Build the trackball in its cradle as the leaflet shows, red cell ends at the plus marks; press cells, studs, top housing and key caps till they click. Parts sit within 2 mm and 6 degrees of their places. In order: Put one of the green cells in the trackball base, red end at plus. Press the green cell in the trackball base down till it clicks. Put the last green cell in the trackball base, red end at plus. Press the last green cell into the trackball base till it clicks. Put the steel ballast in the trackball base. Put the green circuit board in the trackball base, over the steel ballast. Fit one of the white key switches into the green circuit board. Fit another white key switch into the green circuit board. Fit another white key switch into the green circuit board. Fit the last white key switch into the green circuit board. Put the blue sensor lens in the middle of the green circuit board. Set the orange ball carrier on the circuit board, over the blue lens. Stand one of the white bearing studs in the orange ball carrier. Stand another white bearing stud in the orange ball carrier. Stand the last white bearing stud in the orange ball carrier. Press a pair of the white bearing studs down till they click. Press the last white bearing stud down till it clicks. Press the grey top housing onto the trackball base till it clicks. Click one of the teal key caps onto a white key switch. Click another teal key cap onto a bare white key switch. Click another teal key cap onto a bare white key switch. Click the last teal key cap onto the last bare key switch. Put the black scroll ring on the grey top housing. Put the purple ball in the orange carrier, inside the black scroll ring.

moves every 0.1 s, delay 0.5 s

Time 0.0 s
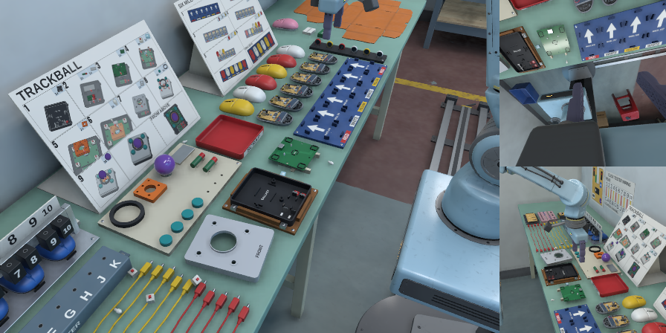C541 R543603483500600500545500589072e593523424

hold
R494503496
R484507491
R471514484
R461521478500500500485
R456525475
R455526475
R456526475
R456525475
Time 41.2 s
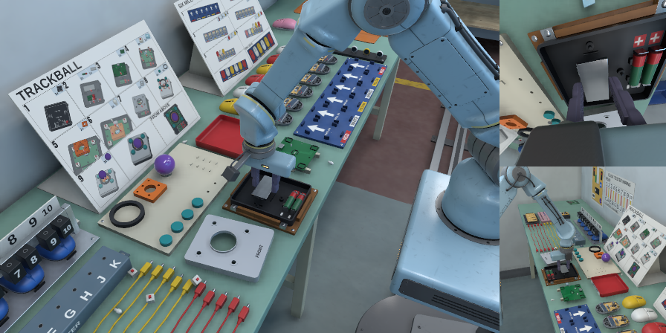C541 R504664426500600500590500456035e545548397

R500505500
R500504500
R500503500
hold
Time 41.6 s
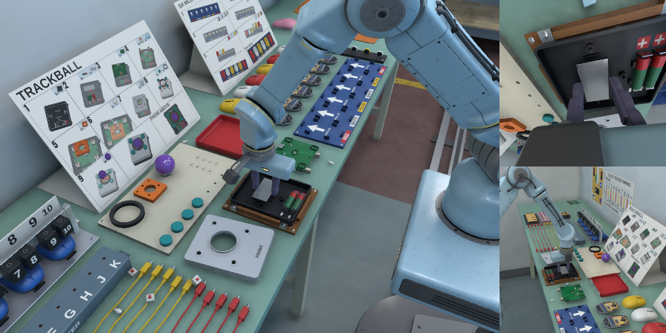C541 R504667426500600500590500456035e544549398

hold
R500501500500500500510
R500501500500500500505
hold
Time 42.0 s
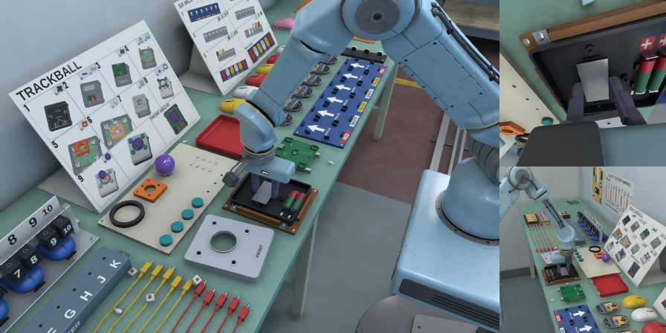C541 R504668425500600499589500455035e542550399

R501500500500500500495
R501501500
R500501500
hold
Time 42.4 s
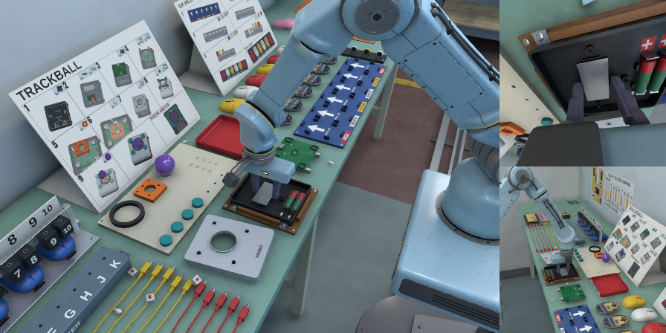C541 R504669425500600499589500455042e542550399

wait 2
R499500500
R498499501
R498492501
R500486501500499500500
R502484505500494500500
R504487511500487500500
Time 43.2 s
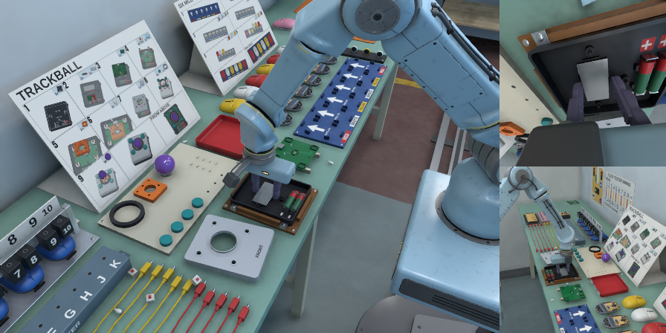C541 R504669426500600500589500455038e542550399

R508492520500477500500
R511497526500470500488
R511500529500467500500
R511501529500466500500
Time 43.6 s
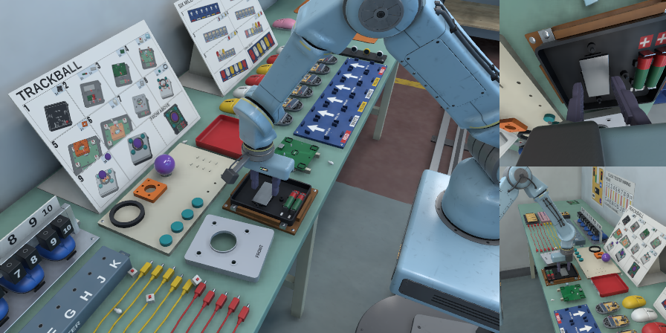C541 R503665426500600500590500456038e544549398

R511501529501466500500
R511500528501467500500
R511500528500467500500
R511500529500467500500
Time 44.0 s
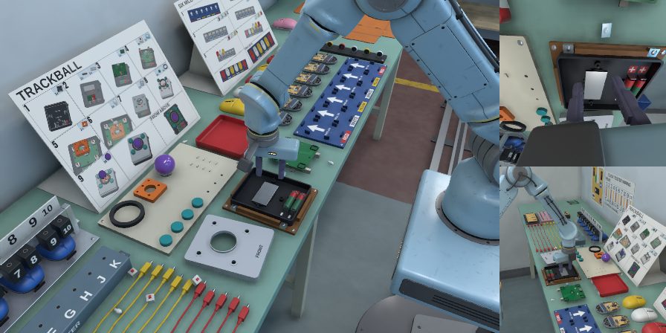C541 R506662434500600499599500485038e547545406

R511501529500467500500
R511501527500467500500
R510501524501472500500
R507500518501479500500
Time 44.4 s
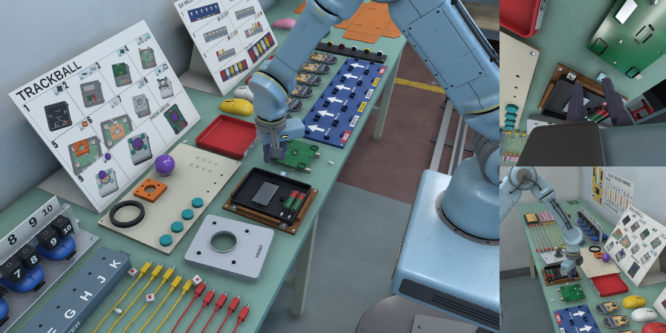C541 R511662446500600500593500536026e551544420

R504501509500489500500
R501503503
R500503500
R500501500500500500500
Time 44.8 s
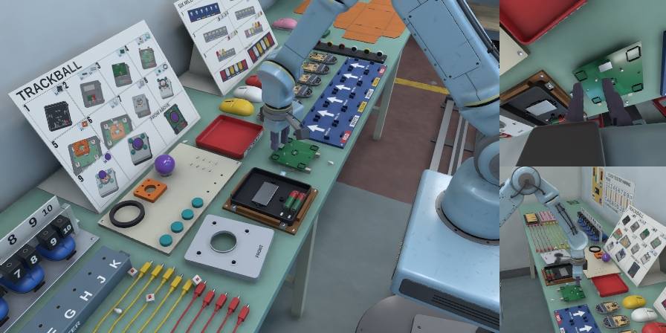C541 R516662458500600500564500577026e556544433

R500500500
hold
hold
hold
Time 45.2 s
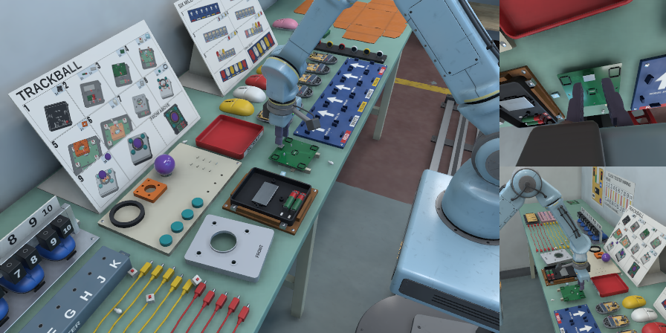C541 R518663463500600500548500588026e558545438

R500506500
R500512500
R500514500
R501511500
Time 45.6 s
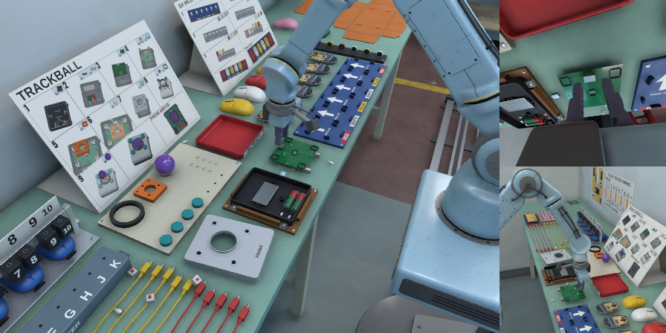C541 R518663463500600500547500588026e558545438

R501506500
R501502501
hold
hold
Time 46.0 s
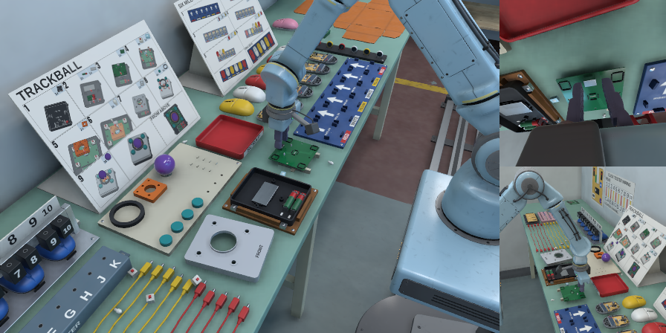C541 R518667463500600500548500588026e556547439

R500500500500500500483
hold
hold
hold
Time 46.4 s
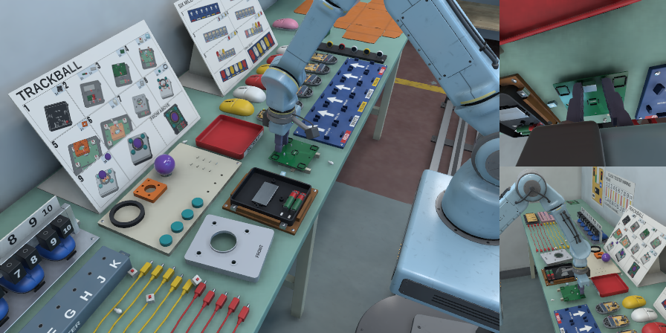C541 R518669464500600500548500588026e555548440

hold
hold
hold
hold
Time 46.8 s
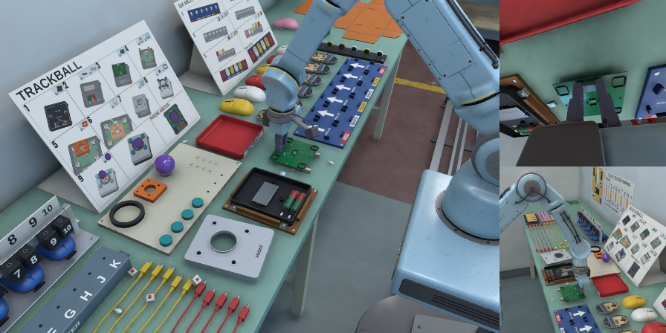C541 R518669464500600500548500588017e555548440

R498490497
R495482491
R487482476
R480489463500499500500
R475494455
R475497454500499500500
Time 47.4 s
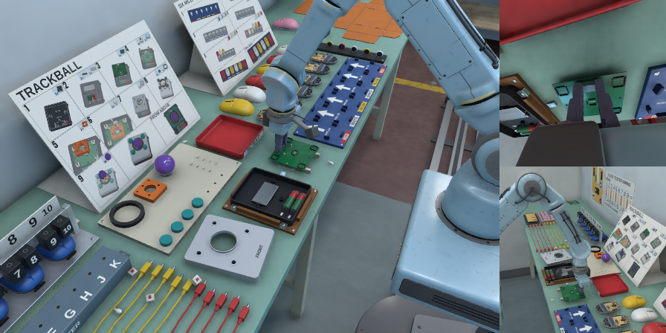C541 R518669464500600500548500588017e555548440

R474500453500499500500
R475501454500498500500
R479502462
R484504471
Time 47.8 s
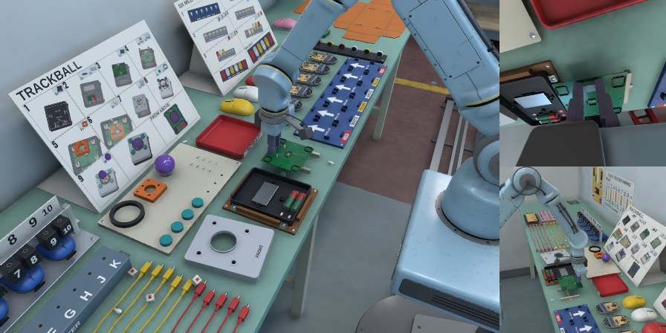C541 R512662452500600500547500588017e555545432

R492505484
R497503495
R499501500
R500501500
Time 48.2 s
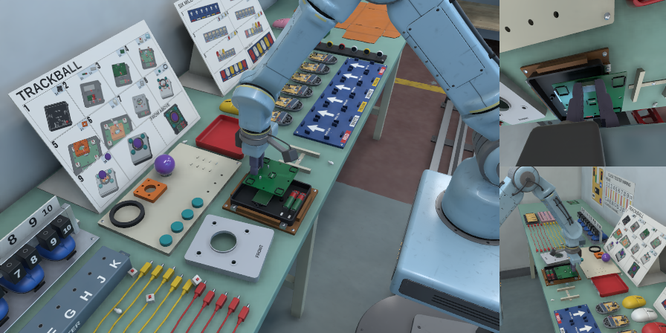C541 R501662432500600501545499589017e549545419

hold
hold
hold
R500501500
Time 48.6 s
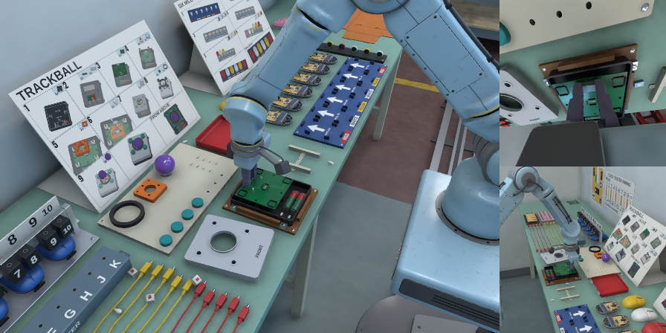C541 R498664426500600500545500589017e546547414

R500503501
R500505501
R500506500
R500506500
R500505500500499500500
R500506500
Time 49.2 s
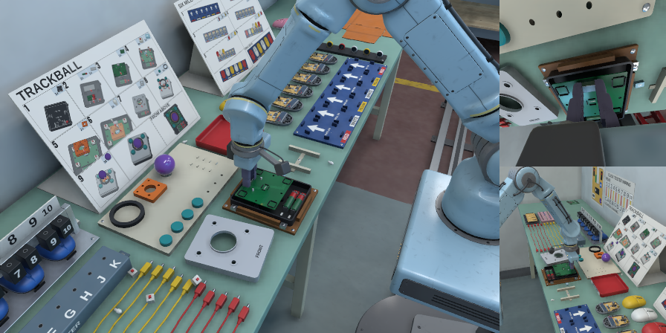C541 R498664426500600500545500589017e546548415

R500505500
hold
hold
R500500500500500500510
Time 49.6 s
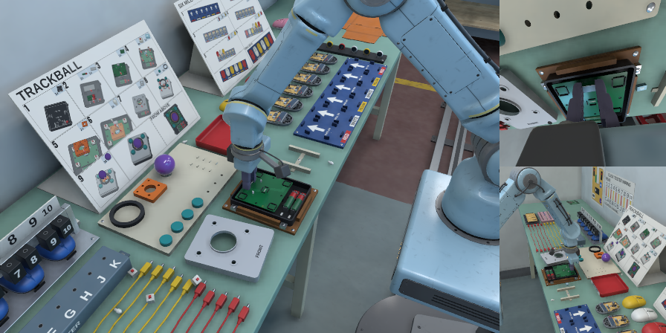C541 R498666426500600500545500589017e545549415

R500500500500500500505
hold
hold
hold
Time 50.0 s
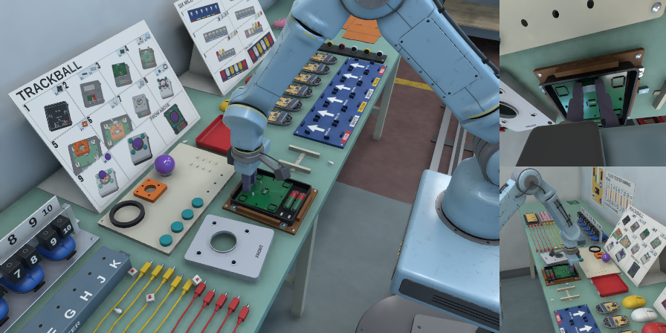C541 R498668426500600500544500590017e544550415

hold
hold
R499499499
R499495499
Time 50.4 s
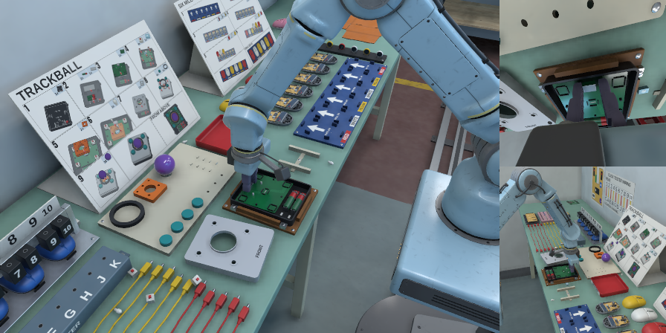C541 R498668426500600500544500590022e544550415

R499489499
R497484495500502500500
R492482488500504500500
R482489474500509500500
R473497462500514500500
R469503455500516500500
R469503454500516500500
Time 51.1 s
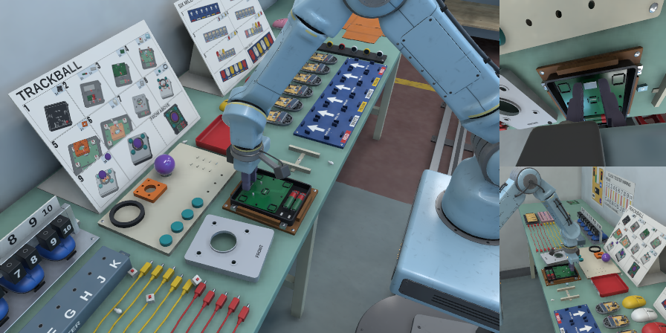C541 R497665426500600500544500590022e545549415

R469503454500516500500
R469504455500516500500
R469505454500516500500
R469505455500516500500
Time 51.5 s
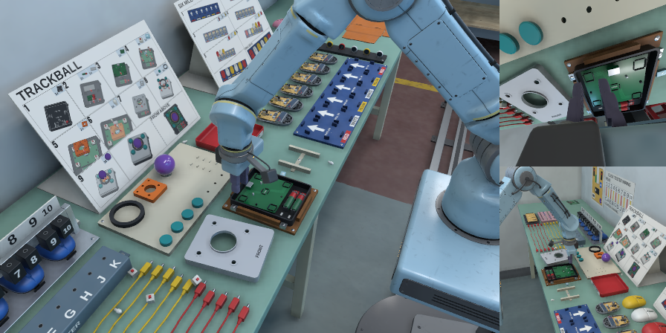C541 R490661415500600500556500583022e544548406

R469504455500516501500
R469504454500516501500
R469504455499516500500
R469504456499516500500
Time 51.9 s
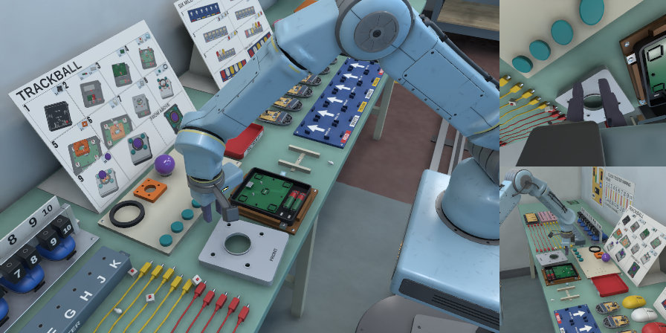C541 R477662395501600501574499567022e538557391

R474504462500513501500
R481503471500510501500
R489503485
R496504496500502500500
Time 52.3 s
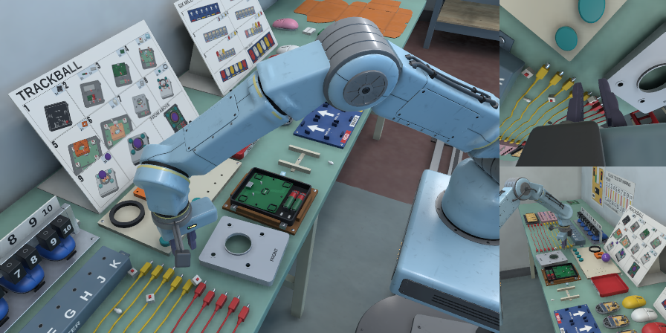C541 R463664376500600501588499547022e532569377

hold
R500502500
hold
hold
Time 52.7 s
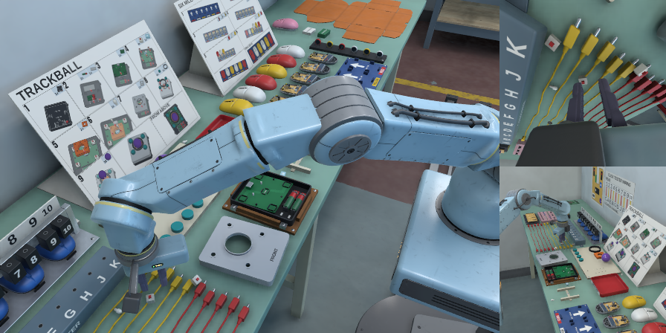C541 R452665359501600501596499528022e527584369

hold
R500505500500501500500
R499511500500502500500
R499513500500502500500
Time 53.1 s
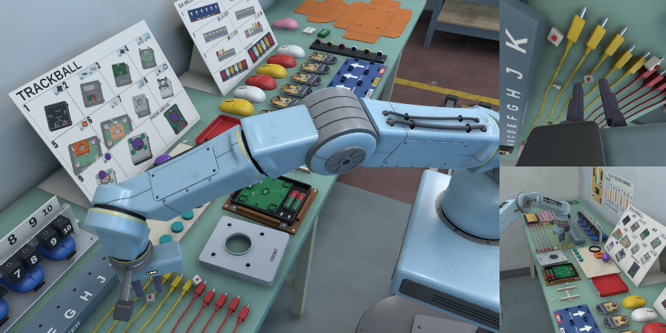C541 R451666358501600501596499526022e527587368

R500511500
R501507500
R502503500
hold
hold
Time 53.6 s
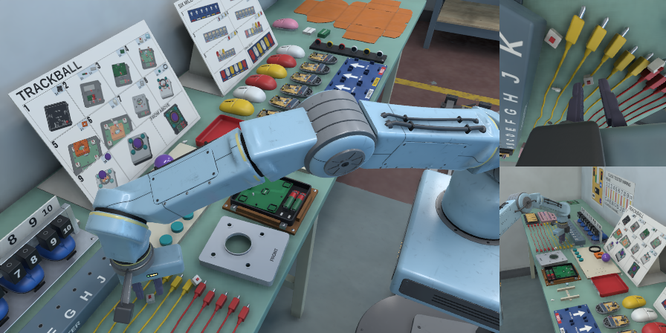C541 R451669358501600501597499525022e526588368

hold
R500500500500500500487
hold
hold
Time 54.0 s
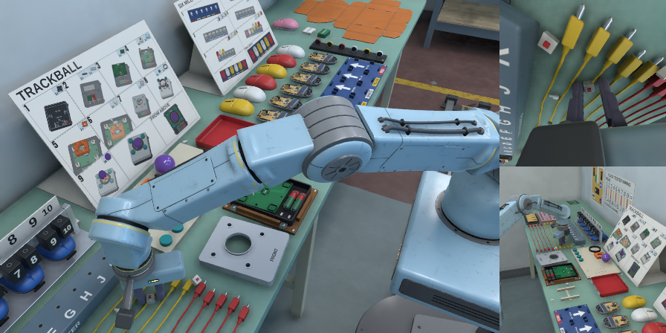C541 R451672358501600501597499524022e526589368

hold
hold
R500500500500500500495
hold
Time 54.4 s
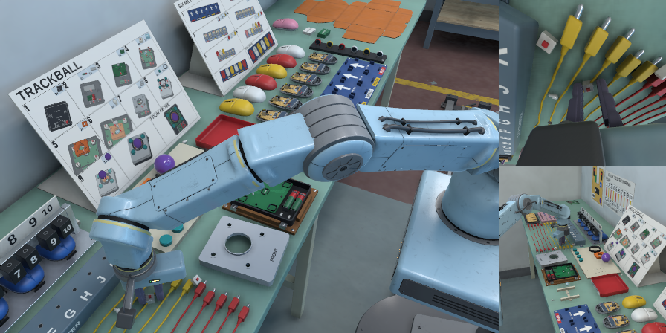C541 R451672358501600500597499524014e526589368

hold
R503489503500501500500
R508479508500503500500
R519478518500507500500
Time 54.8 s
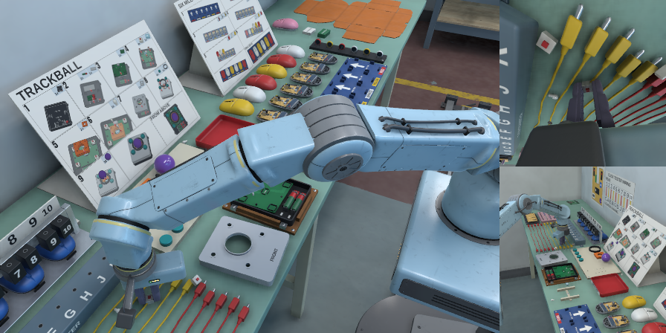C541 R451672358501600500597499524013e526589368

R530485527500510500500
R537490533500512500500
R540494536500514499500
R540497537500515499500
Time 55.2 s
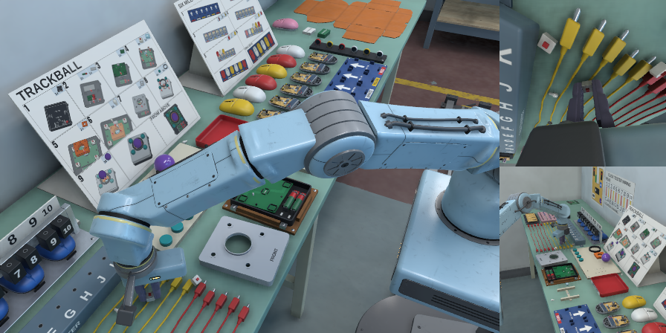C541 R452669359500600500597499523013e526588368

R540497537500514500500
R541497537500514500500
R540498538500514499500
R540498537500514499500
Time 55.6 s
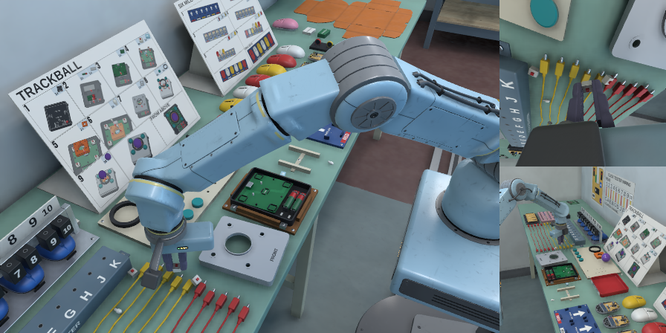C541 R465663371500600500600500508013e534570371

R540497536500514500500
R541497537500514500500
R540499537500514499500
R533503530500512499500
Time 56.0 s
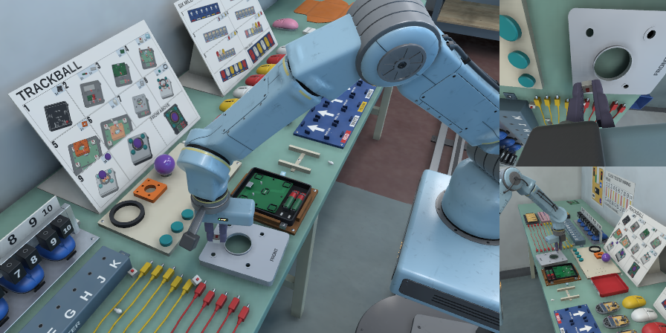C541 R483662387500600500599500486013e541556376

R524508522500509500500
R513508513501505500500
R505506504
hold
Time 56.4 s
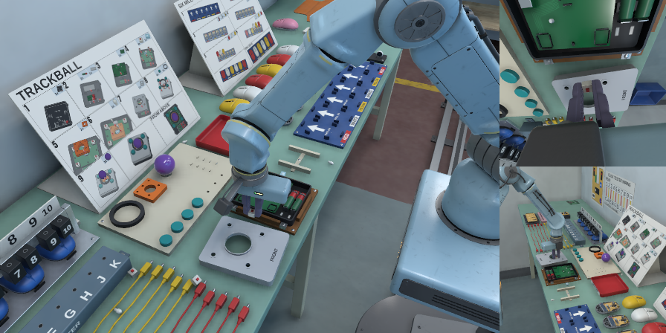C541 R501661403500600500594500465013e548547384

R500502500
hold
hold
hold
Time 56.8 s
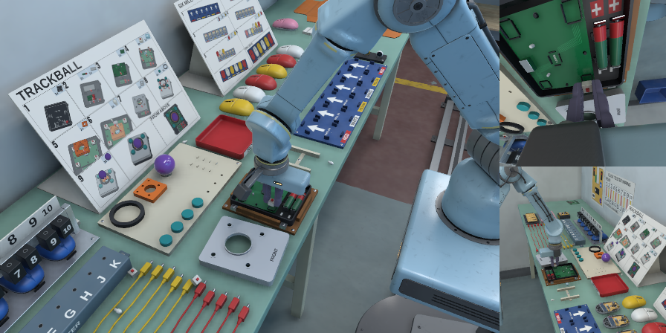C541 R510663412500600501589500455013e550544390

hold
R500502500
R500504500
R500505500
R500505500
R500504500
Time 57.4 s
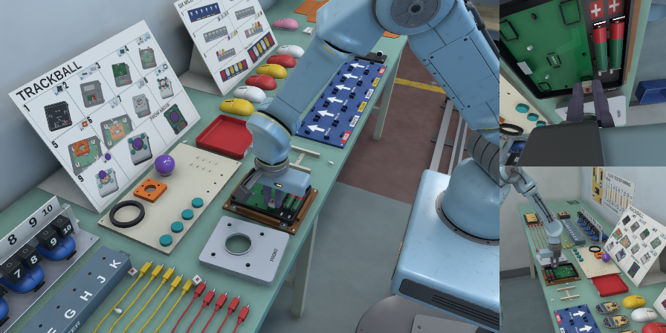C541 R510664412500600501589500455013e549544390

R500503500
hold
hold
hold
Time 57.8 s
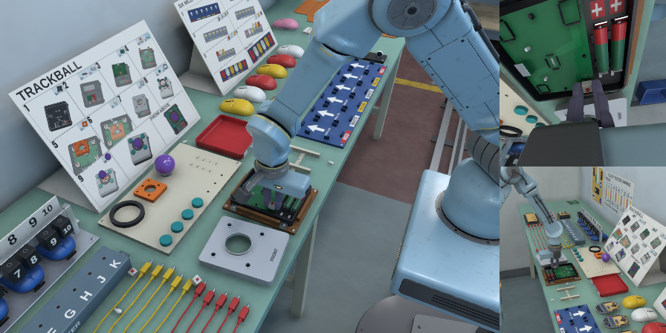C541 R510666412500600501589500455013e548545390

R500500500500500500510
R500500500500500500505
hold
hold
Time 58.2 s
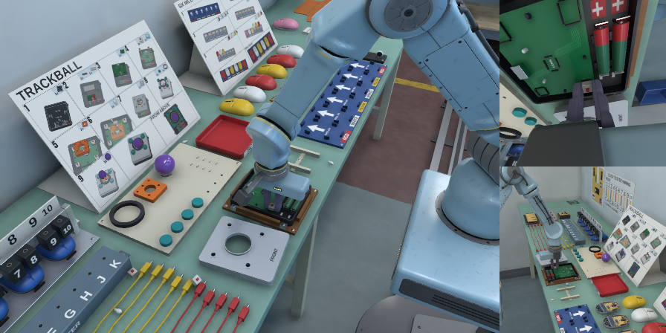C541 R510667411500600501589500455013e547546390

hold
hold
R499500500
R499499501
R499494501
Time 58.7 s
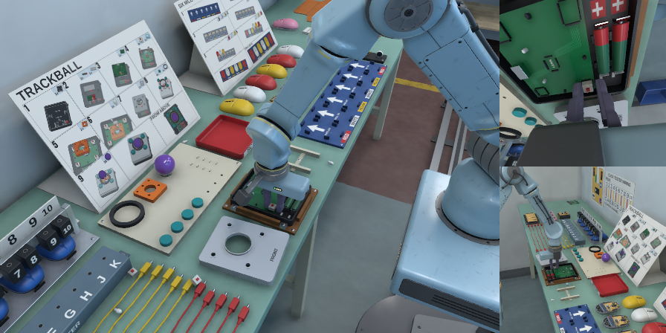C541 R510667411500600501589500455018e547546390

R499488500500499500500
R497484496500497500500
R493484491501493500504
R484489480502483501500
R475496469502474502500
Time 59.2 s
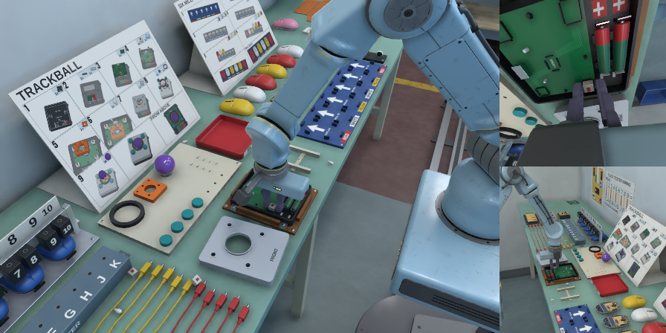C541 R509666412500600501589500455018e547546390

R471500463503469503500
R471502463503468503500
R470503462503468502500
R470504462503468502500
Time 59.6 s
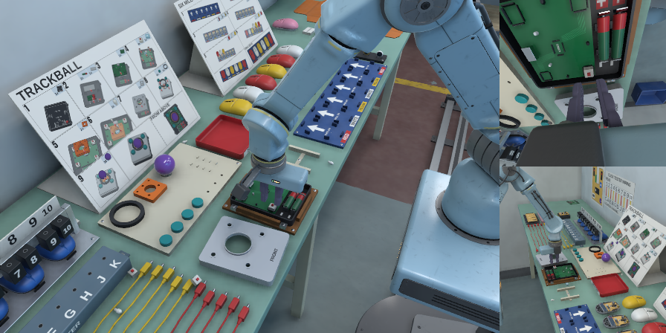C541 R507660409500600502593501463021e551543388

R470503462503468503500
R470503462503468503500
R470503463503469502500
R472503464503470502500
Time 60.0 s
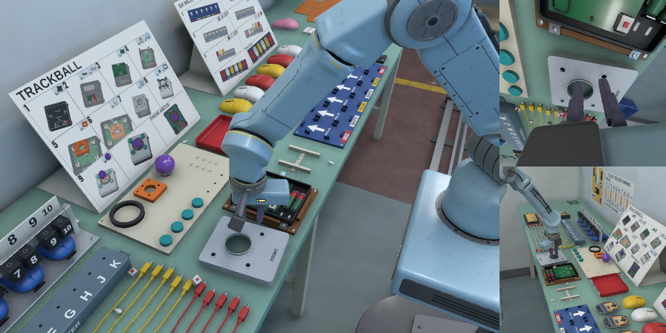C541 R495660393495600504600505508022e550546382

R476502469502474502500
R482502476501480502500
R490503488501489502500
R497503496500497501500
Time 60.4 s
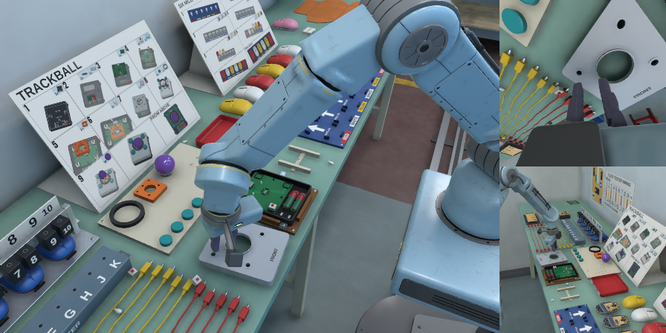C541 R481661377489599505584506554022e545552376

R500502500
R500501501
R500501500
hold
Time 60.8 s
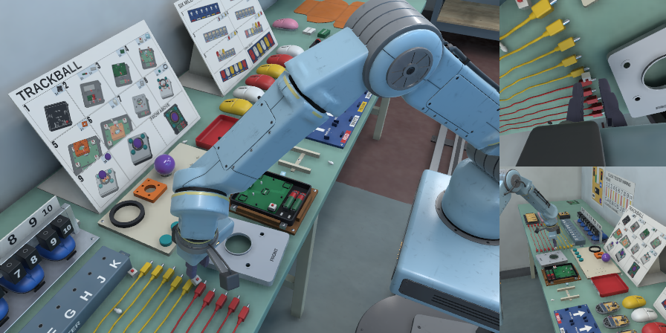C541 R472662365485599504560506580022e541558373

hold
R500501500507500508500
R500502501513501517500
R501503498515501520500e524504448
